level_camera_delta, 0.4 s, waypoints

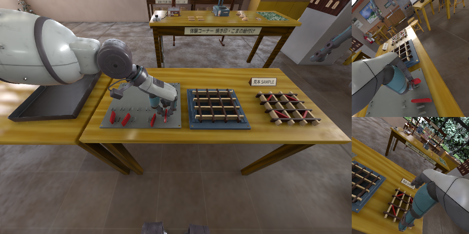R 465 180 321, 0 100 0, 4 0 100, 119, tips 21 -14 152, 30 130 154, 6 130 155. L -43 375 313, 0 100 1, -99 0 -13, 0, tips 21 -48 152, 25 -69 154, 9 -54 88. Base. Head 3 52. Camera 421, 0 79 61, 100 0 0

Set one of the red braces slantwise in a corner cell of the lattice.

R500500500500500500500t500500500i500500500m500500500 L557456527501484501501t502484494i502517494m500500495 B500500500
